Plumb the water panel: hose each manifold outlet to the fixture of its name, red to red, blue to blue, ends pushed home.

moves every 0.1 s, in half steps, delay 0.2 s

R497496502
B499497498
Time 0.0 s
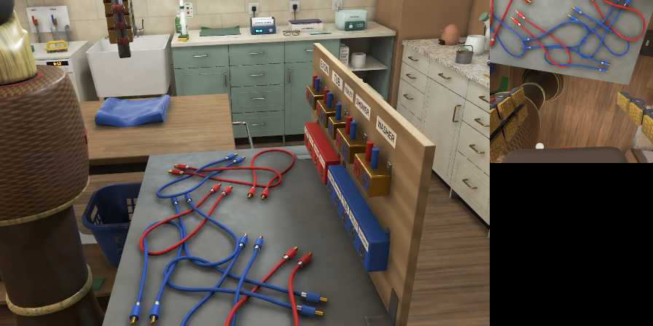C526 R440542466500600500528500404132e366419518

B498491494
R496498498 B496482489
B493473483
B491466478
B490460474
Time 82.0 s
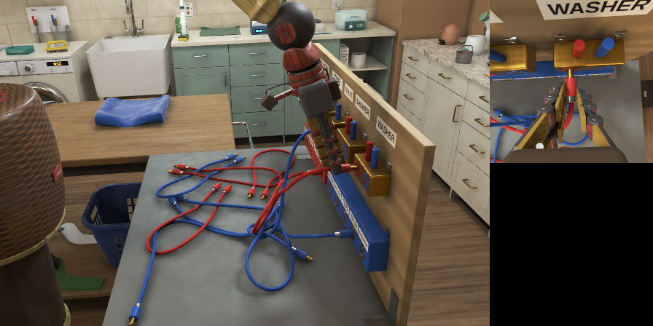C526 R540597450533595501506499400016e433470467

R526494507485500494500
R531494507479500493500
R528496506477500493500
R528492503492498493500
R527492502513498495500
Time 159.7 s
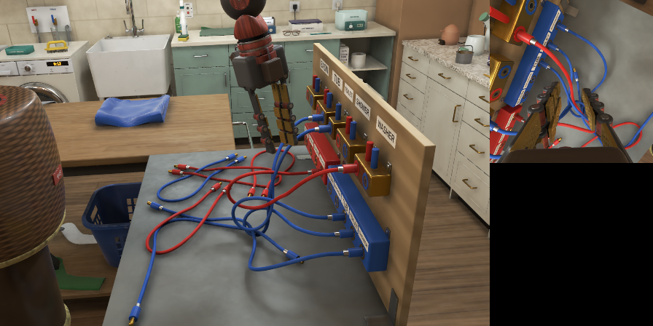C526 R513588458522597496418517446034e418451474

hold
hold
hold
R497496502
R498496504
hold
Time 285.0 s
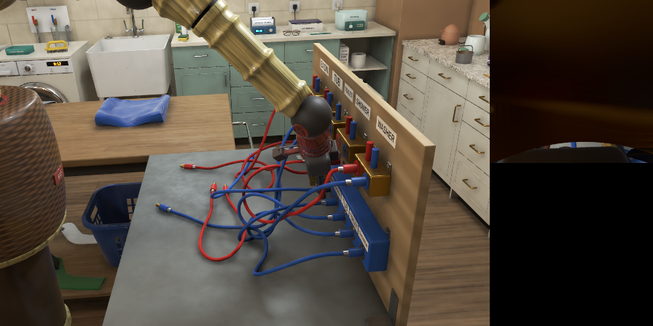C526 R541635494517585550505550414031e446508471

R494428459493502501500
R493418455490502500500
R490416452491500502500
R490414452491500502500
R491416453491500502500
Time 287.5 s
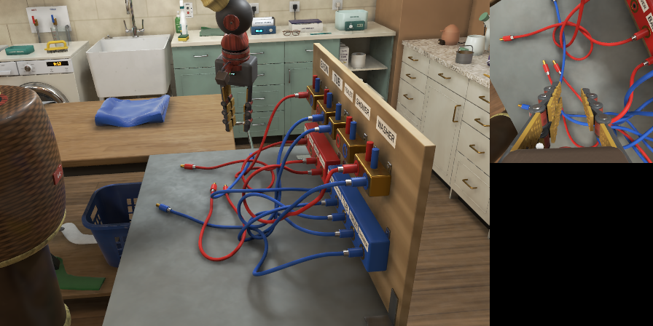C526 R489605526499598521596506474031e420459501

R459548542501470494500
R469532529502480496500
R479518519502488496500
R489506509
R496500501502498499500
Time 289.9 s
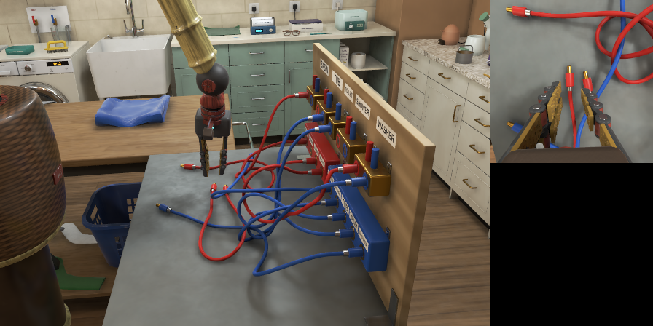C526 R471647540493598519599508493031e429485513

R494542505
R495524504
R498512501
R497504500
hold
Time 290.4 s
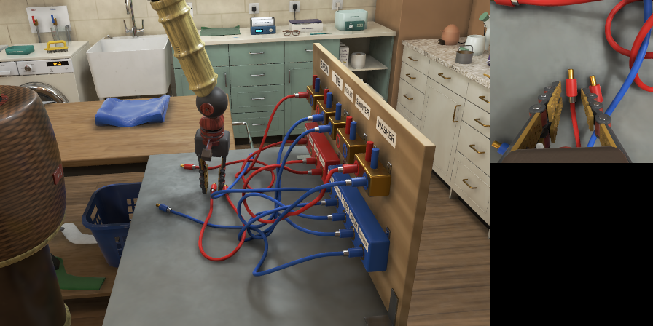C526 R470658542493598520599508492031e432495515

hold
hold
hold
R498496494
R498496491500500500469
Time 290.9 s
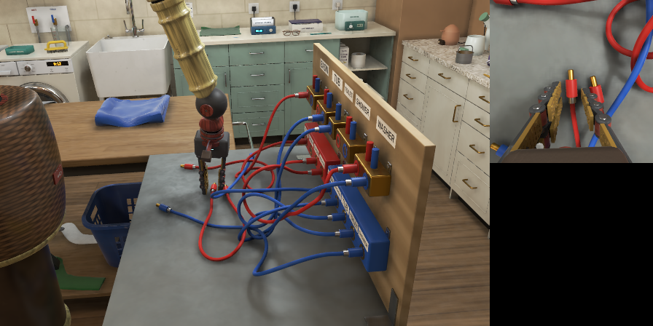C526 R470658542494598520599508492031e432495515

hold
R498496497
hold
hold
hold
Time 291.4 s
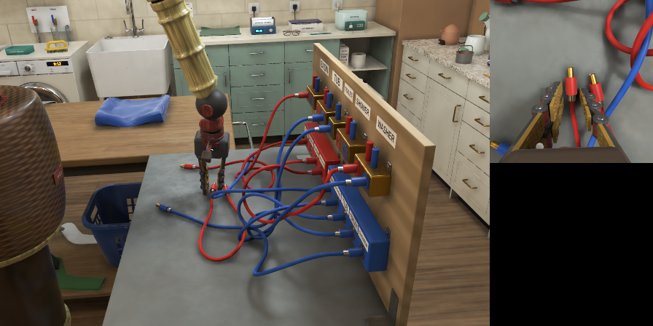C526 R470658541494598520599508492019e432495515

hold
hold
hold
hold
hold
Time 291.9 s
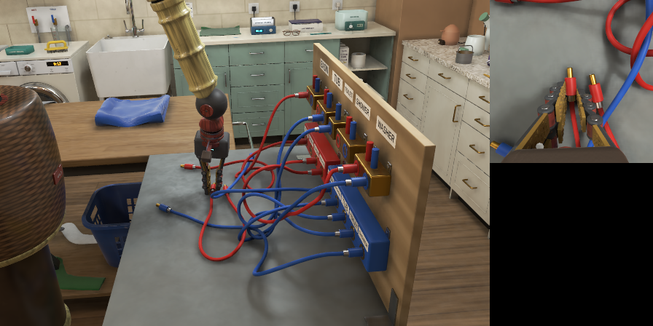C526 R470658541494598520599508492015e432495515

hold
R499496498500500500510
hold
hold
hold
hold
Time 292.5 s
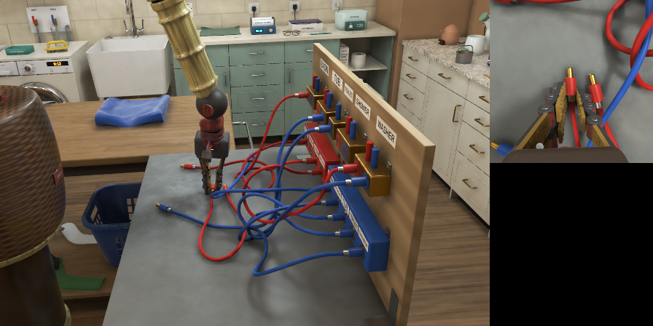C526 R470658541493598520599508492015e432495515

hold
hold
hold
R496498498
R496502498
R498502497500500500475
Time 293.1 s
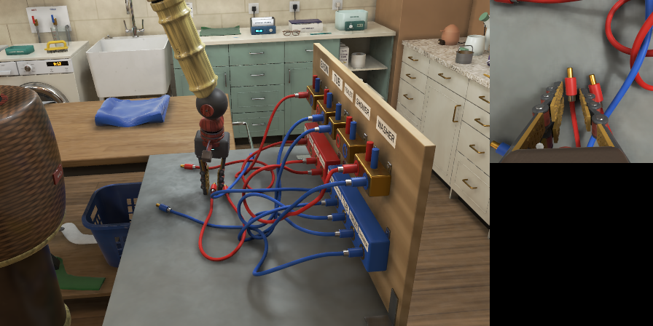C526 R470658541493598520599508492025e432495515

R499500498
hold
hold
hold
hold
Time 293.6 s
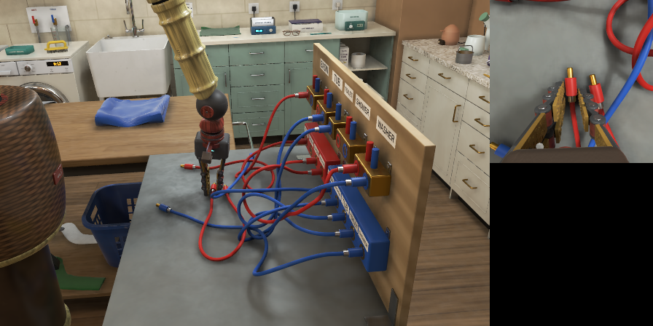C526 R470659541493598520599508492017e432496515

hold
hold
hold
hold
hold
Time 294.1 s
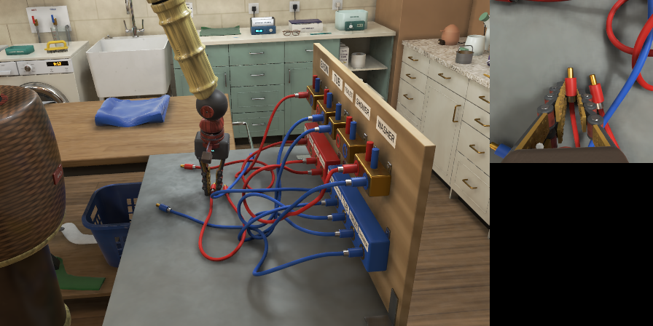C526 R470659541493598520599508492016e432496515

hold
R498490497
R496482495500502500500
R493468495
R492458493497504500500
R493442488496508501500
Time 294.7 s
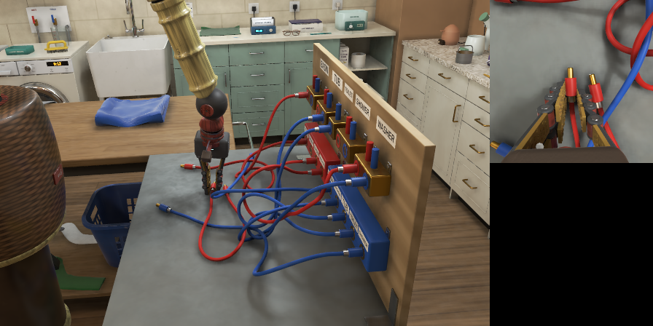C526 R470657541494598520599508492016e431493515

R492430481494514502500
R494418469493520501500
R492412458491528502500
R494408447490538503500
R498406436490544503500
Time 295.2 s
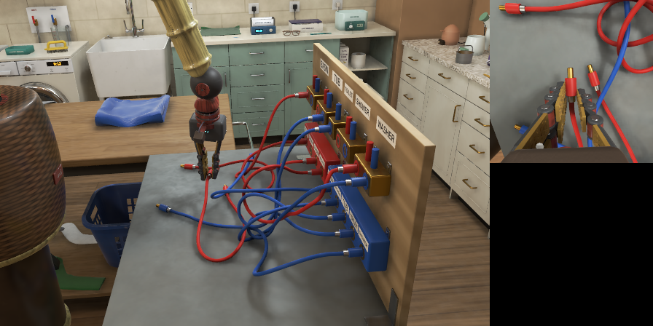C526 R469641536496599516598507479016e425475512

R506408427492550503500
R516410419494554502500
R525414415493558501500
R531418410494560499500
R545426409495558497500
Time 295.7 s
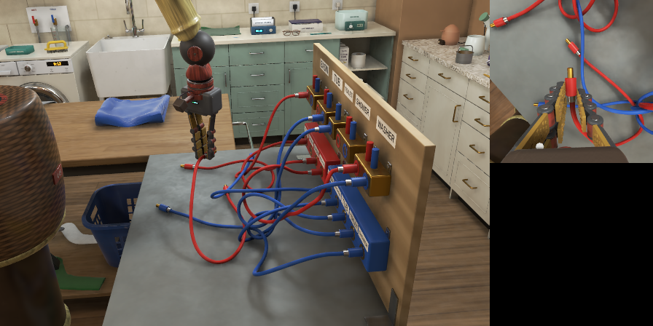C526 R471617519500599511580506440016e417456500

R555434411496556495500
R567442417498552494500
R576448422499548493500
R585458433498542491500
R592466443499538488500
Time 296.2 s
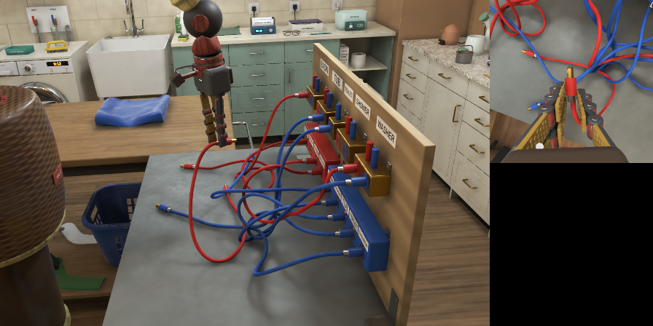C526 R485600496508599507541503409016e413449489

R594478457499530488500
R594486467500524490500
R589496481500518490500
R584502490500514490500
R573506499500508490500
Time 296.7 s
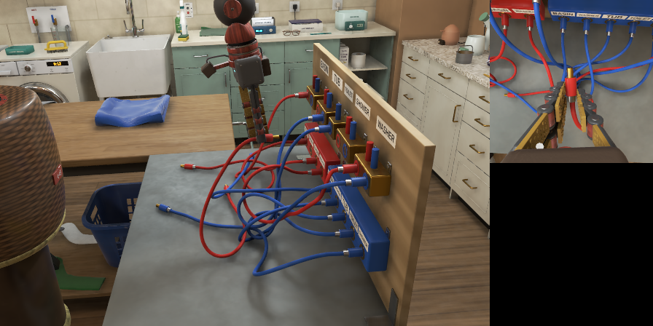C526 R509595484517599503514500401016e421455485

R564508503501504492500
R549506505501502494500
R536506504499502496500
R522502503
R513500500
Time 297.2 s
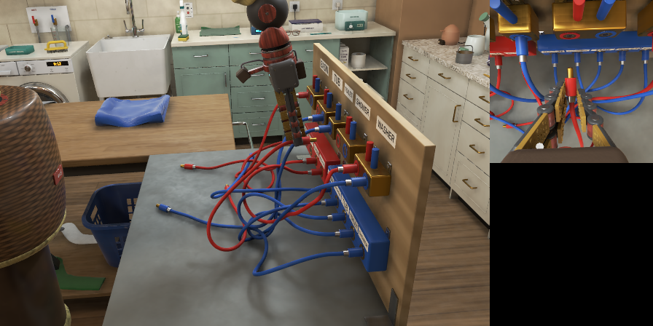C526 R527597484522597502508500400016e428464485

hold
R500496500
R497496500
hold
R500496500
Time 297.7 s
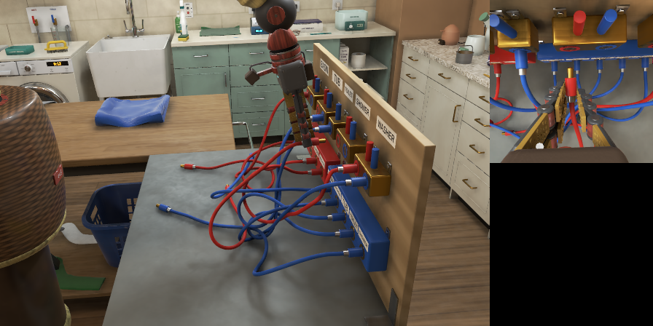C526 R530598484524597501507500400016e429465485

R510494500501500502500
R518492501
R524492499501500502500
R524492499500500503500
R520496500
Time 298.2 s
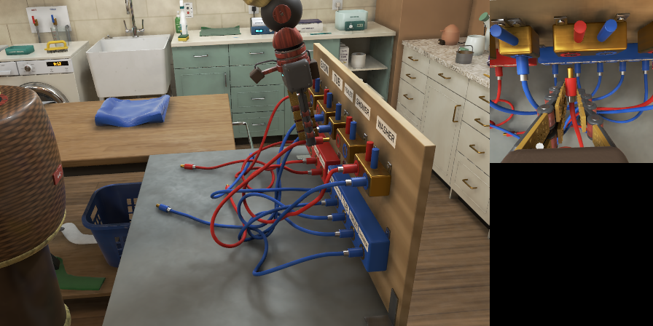C526 R533597485522597502507500400016e431467485

R513500500
R506506501
R508504501
R507500499
R507498499
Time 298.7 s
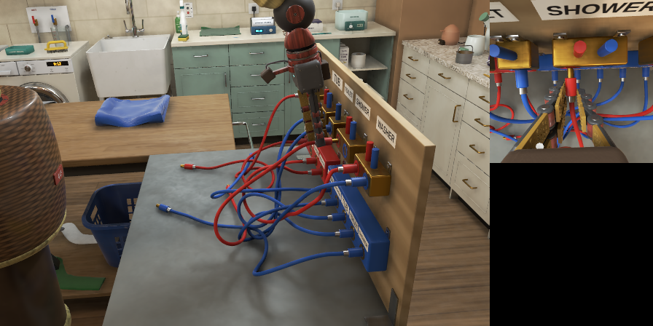C526 R537598485521598502507500400016e434471485

R508498501
hold
hold
R504498499
hold
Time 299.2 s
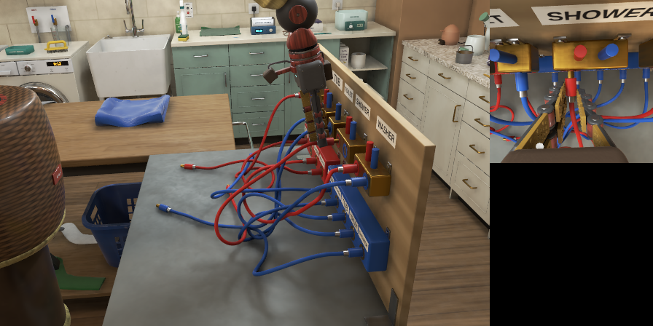C526 R538598485521598502507500400016e435473486

hold
R513498500495502497500
R522496503488502494500
R529496505481500492500
R529496505480500490500
R534496504481498489500
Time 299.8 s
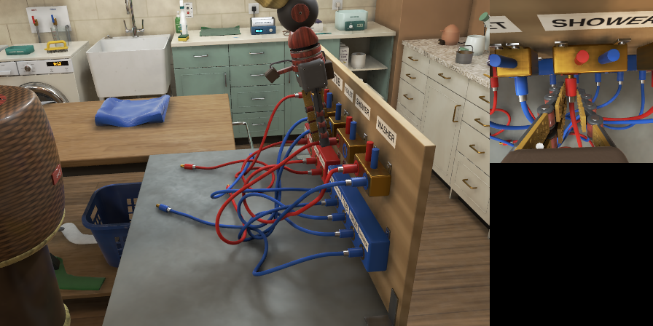C526 R540598485522597494506492401016e436474489

R535496503487498490500
R533498500507498492500
R532498495531498494500
R531498494545498495500
R531498494543500494500
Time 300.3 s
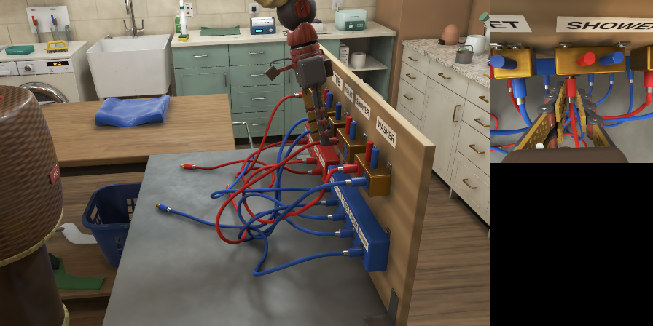C526 R540598485521598494507492401016e438477489

R530498497538502493500
R527496499528502493500
R525498503501504492500
R523498507473504491500
R523498510457502490500
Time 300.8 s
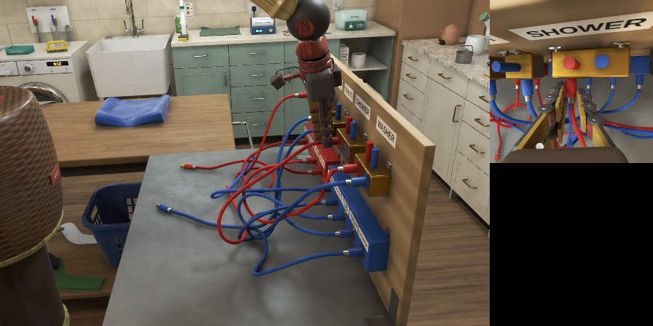C526 R541598484520596520508519402016e439479479

R520498510457500490500
R521498507460500488500
R521498504466498489500
R521498501494498492500
R520496497523498494500
